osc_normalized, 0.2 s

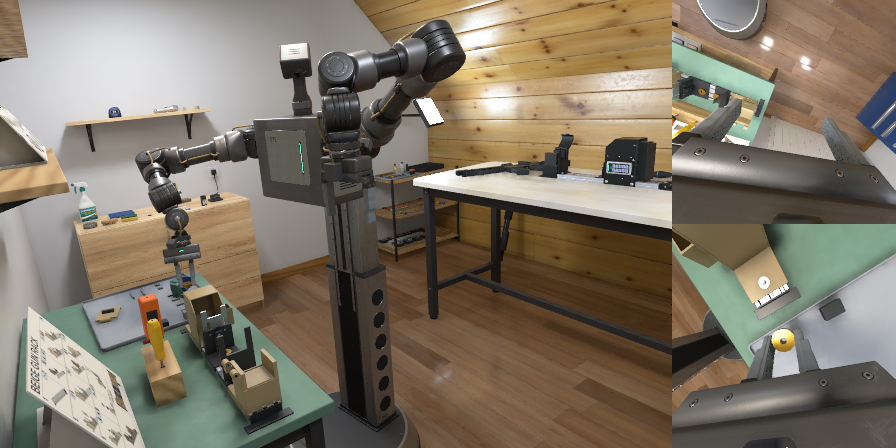R 456 -182 984, 11 23 -97, 90 -44 0, 27. L 353 513 1282, 0 0 -100, 0 100 0, 110. Base. Camera 995 1217 1527, -62 -73 -27, -74 67 -9

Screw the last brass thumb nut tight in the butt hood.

[0.060, 0.222, -0.098, -0.001, 0.008, 0.069, 0.62, 0.000, 0.000, 0.000, 0.000, 0.000, 0.000, -1.00, 0.000, 0.000, 0.000]
